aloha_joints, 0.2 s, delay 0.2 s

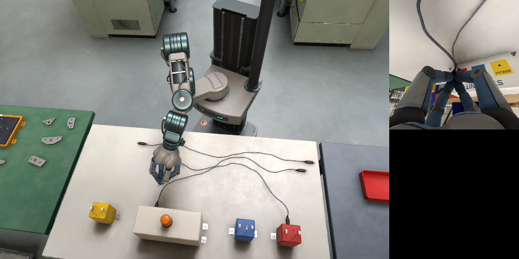R joints 35 -71 7 111 25 32 -25, 629 69 128, 57 -3 -82, 61 68 40, 5, tips 0 -15 154, 14 0 154, 0 9 157, -8 0 157. Torso joints 533. Base. Camera 849 421 1100, -42 -31 -85, -50 86 -7
[0.612, -1.247, 0.116, 1.935, 0.434, 0.551, -0.442, 0.03, 0.000, -0.015, 0.154, 0.014, 0.000, 0.154, 0.000, 0.009, 0.157, -0.008, 0.000, 0.157, 0.533, 0.000, 0.000, 0.000]

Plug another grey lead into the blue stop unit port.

[0.613, -1.182, 0.184, 1.843, 0.216, 0.521, -0.619, 0.00, 0.000, 0.004, 0.142, -0.017, 0.000, 0.131, 0.000, -0.029, 0.125, 0.029, 0.000, 0.125, 0.533, 0.000, 0.000, 0.000]
